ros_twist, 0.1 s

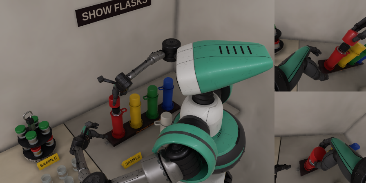R 465 -175 270, 24 9 -97, 37 -93 0, 49, tips 16 14 125, 24 78 125, 6 77 125, -10 43 56, -22 42 51. L 493 -47 151, -41 -71 -57, -87 50 0, 80, tips 15 1 124, 24 -94 126, 6 -94 125, -10 -40 66, -21 -39 59. Base. Camera -81 758 1116, 33 -73 -60, -92 -38 -3

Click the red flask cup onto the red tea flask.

right_twist: {linear: {x: -0.008, y: -0.005, z: -0.023}, angular: {x: 0.03, y: 0.03, z: 0.00}}
right_gripper: {position: 0.035}
right_thumb: {thumb_x: 0.000, thumb_y: 0.000, thumb_z: 0.000}
right_index: {index_x: 0.000, index_y: 0.000, index_z: 0.000}
right_middle: {middle_x: 0.000, middle_y: 0.000, middle_z: 0.000}
right_ring: {ring_x: 0.000, ring_y: 0.000, ring_z: 0.000}
right_little: {little_x: 0.000, little_y: 0.000, little_z: 0.000}
left_twist: {linear: {x: 0.000, y: 0.000, z: 0.000}, angular: {x: 0.00, y: 0.00, z: 0.00}}
left_gripper: {position: 0.080}
left_thumb: {thumb_x: 0.000, thumb_y: 0.000, thumb_z: 0.000}
left_index: {index_x: 0.000, index_y: 0.000, index_z: 0.000}
left_middle: {middle_x: 0.000, middle_y: 0.000, middle_z: 0.000}
left_ring: {ring_x: 0.000, ring_y: 0.000, ring_z: 0.000}
left_little: {little_x: 0.000, little_y: 0.000, little_z: 0.000}
cmd_vel: {linear: {x: 0.000, y: 0.000}, angular: {z: 0.00}}
